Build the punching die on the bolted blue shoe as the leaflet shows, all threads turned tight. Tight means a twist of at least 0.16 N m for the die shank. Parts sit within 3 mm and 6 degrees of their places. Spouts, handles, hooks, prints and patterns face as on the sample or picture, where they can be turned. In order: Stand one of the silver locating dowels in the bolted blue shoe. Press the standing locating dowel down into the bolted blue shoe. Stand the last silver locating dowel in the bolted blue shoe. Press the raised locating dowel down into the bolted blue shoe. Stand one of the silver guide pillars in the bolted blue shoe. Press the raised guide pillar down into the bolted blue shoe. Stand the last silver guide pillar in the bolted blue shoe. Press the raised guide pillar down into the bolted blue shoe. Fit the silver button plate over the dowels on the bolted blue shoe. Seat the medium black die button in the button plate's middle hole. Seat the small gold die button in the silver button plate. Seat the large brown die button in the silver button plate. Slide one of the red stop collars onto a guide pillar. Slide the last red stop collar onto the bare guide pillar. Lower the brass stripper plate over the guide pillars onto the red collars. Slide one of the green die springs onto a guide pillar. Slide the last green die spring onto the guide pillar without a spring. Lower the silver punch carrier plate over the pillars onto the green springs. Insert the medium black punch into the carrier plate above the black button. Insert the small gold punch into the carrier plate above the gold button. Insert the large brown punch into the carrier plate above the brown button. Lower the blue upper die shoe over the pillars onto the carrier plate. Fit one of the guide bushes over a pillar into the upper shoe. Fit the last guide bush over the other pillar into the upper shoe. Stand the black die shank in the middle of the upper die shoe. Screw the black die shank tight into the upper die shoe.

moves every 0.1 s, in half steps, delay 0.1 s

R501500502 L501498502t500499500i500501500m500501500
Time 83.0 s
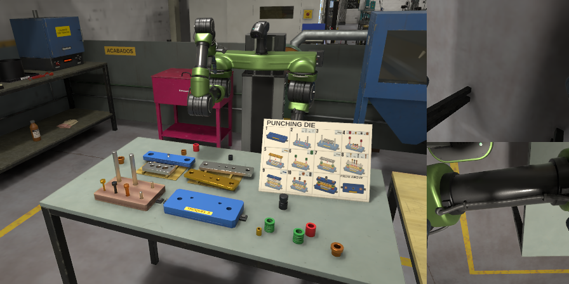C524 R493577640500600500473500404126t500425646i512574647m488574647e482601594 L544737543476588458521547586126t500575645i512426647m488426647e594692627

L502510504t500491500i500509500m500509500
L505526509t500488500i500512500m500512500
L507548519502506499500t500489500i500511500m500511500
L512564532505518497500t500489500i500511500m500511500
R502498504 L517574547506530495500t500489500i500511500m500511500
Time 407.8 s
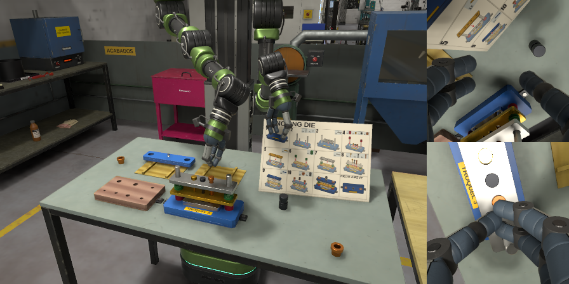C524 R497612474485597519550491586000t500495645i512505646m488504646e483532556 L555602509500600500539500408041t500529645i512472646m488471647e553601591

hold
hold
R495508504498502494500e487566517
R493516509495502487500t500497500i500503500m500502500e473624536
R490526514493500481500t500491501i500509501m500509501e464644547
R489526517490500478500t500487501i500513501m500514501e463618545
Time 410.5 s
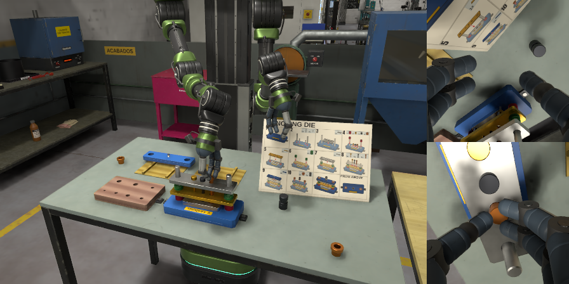C524 R496624476506599511549488587005t500487646i512510647m488509648e474561567 L555602509500600500539500408041t500529645i512472646m488471647e553601591

R499506503t500515493i500490495m500489494
hold
Rt500509496
Rm500488495
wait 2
R499508504
R501510504
R501512504
R501514504
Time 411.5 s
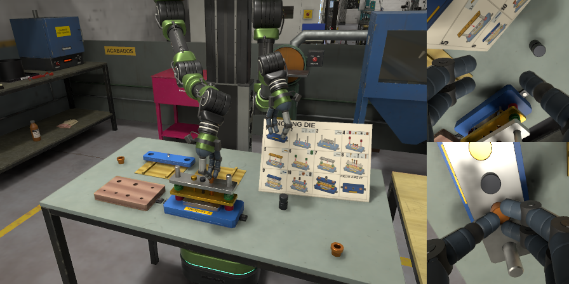C524 R496624476506599510549488587000t500493643i512511647m488510647e474561567 L555602509500600500539500408041t500529645i512472646m488471647e553601591

hold
hold
hold
R501514504
R501516504
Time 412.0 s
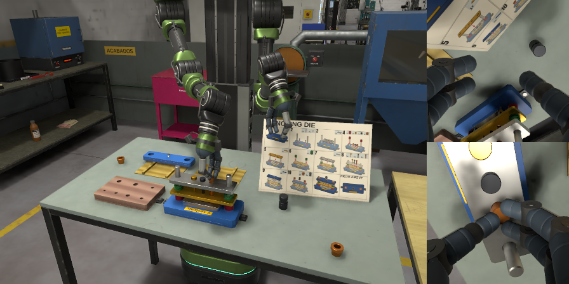C524 R496624475506599510549488587000t500493643i512511647m488510647e474561567 L555602509500600500539500408041t500529645i512472646m488471647e553601591

R501518504
R501518504
R501518504
hold
hold
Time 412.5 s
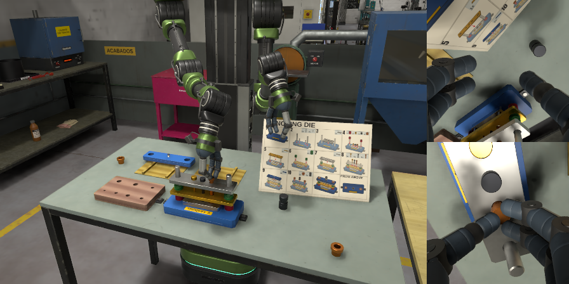C524 R496624475506599510549488587000t500493643i512511646m488510647e474560566 L555602509500600500539500408041t500529645i512472646m488471647e553601591

hold
R500518506
R498520507
R498524507
R497526510
R497530510
R497532510
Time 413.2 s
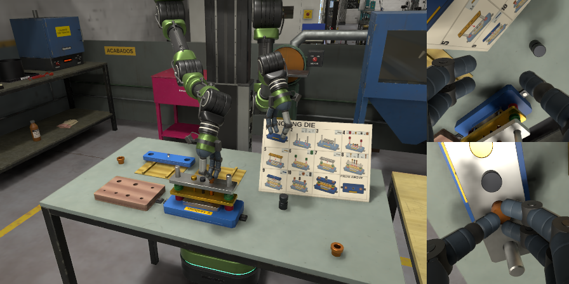C524 R496624475506599510549488587000t500493643i512512646m488510647e474560566 L555602509500600500539500408041t500529645i512472646m488471647e553601591

hold
R497532510
hold
hold
hold
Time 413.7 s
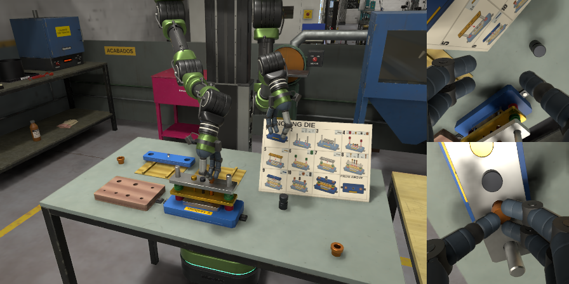C524 R496625475506599510549489587000t500494642i512512646m488510647e474560566 L555602509500600500539500408041t500529645i512472646m488471647e553601591

R496530512
R496532512
hold
R494536513
hold
R494538513
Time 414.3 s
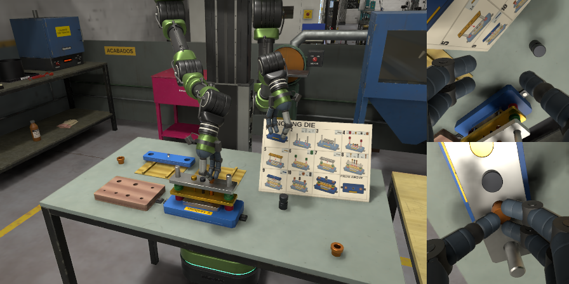C524 R496625475506599509549489587000t500494642i512512646m488510647e474560566 L555602509500600500539500408041t500529645i512472646m488471647e553601591

hold
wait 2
R496532512
hold
hold
R496534512
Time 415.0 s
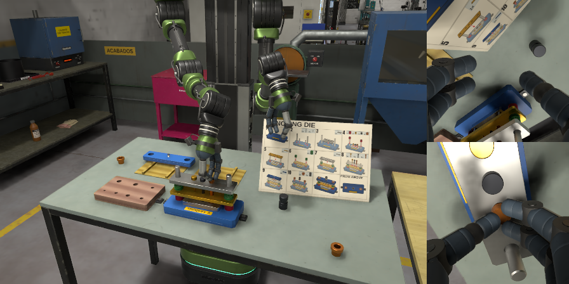C524 R496626475506599509549489587000t500494642i512512646m488510647e474560566 L555602509500600500539500408041t500529645i512472646m488471647e553601591

R497538514
R495542515
R495544515
R495544515
R494546517
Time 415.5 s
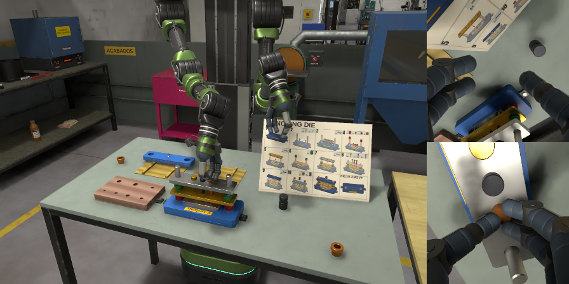C524 R496627475507599509549489587000t500494642i512512646m488511647e474560566 L555602509500600500539500408041t500529645i512472646m488471647e553601591

hold
hold
hold
R496534512t500504499i500492497m500492496
R497522510t500485504i500510501m500510501
R498508507t500469505i500524502m500527501
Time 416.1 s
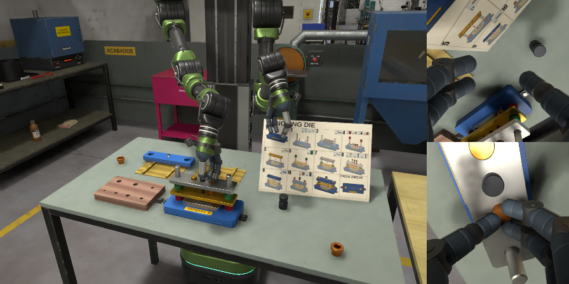C524 R496627475507599509549489587001t500494642i512512646m488511647e474561567 L555602509500600500539500408041t500529645i512472646m488471647e553601591

R499492504t500462505i500532501m500535501
R498464507t500461501i500530499m500532499
R490452519t500463498i500518499m500518499
R475450548498498501500t500486499i500509499m500508499
R459460579t500499500
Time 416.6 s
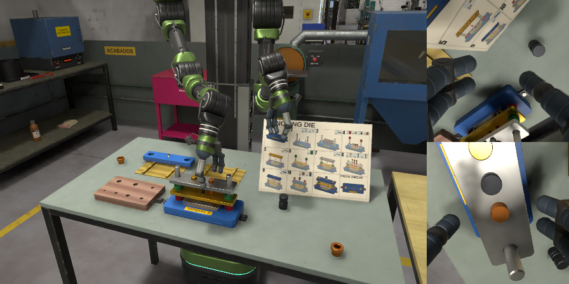C524 R496624476506599511549488586080t500449645i512546647m488547647e474563568 L555602508500600500539500408041t500529645i512472646m488471647e553601591

R445474605496496501500t500507501
R436484621496494501500
R432492627497492503500
R430498630m500499500
R430502630499494503500
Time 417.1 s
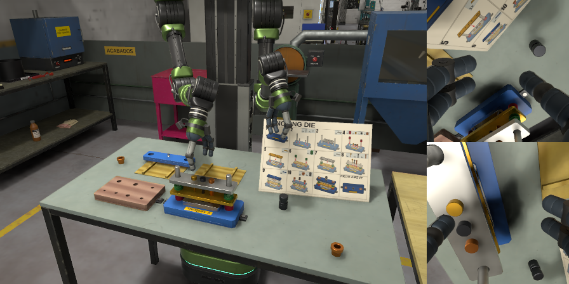C524 R486619495505600508546491588082t500450646i512549647m488549647e466583586 L555602509500600500539500408041t500529645i512472646m488471647e553601591

R430504630499494503500
R430508630497492503500
R430512628
R432516627496494501500
R432520627496494501500
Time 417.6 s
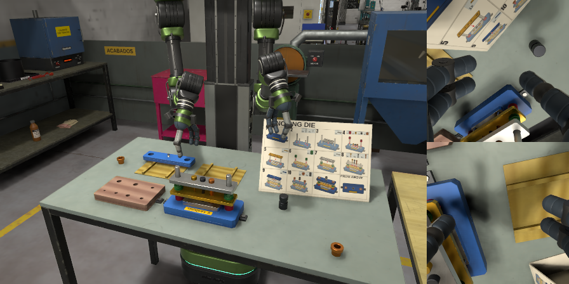C524 R472620521503600505542494590082t500450646i512549647m488549647e457597611 L555602509500600500539500408041t500529645i512472646m488471647e553601591

R433524627496492501500
R433528627497494503500
R437536623497494503500
R438542621497494503500
R440554616496494501500
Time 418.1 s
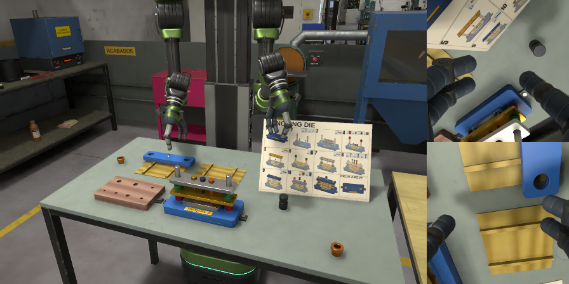C524 R458625546501600502538497592082t500450646i512549647m488549647e449602639 L555602509500600500539500408041t500529645i512472646m488471647e553601591

R444562608496494501500
R452572590498494501500
R464574571498494501500
R479568546
R488556526
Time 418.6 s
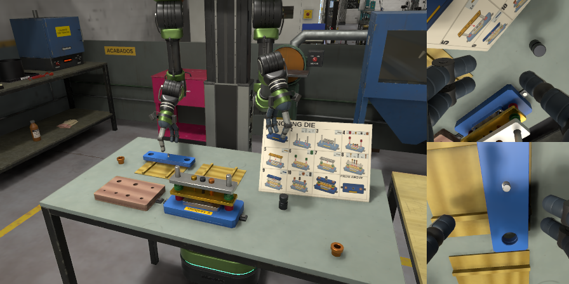C524 R447638567501600500534500594082t500450646i512549647m488549647e447599667 L555602509500600500539500408041t500529645i512472646m488471647e553601591

R494536513
R498518505
hold
hold
hold
